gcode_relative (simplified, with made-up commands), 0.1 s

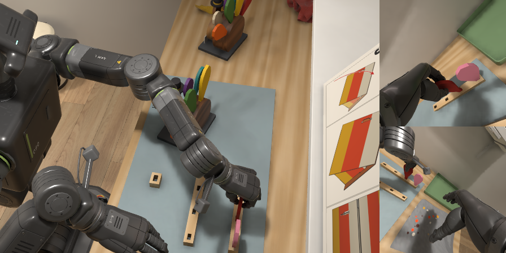R 465 -302 292, 0 0 -100, 100 0 0, 96, tips 15 -12 123, 21 106 124, 4 106 125, -13 107 122, -28 104 102. L 667 -79 129, 0 16 -99, -100 0 0, 6, tips 15 -36 125, 21 -57 126, 4 -58 126, -10 -40 66, -21 -39 60. Base. Camera 634 -600 1073, -12 61 -78, 98 19 0

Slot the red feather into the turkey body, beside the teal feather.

T2 G91 G1 X-1.4 Y5.1 Z13.6 A-0.7 B-0.1 C-0.2 S0.0
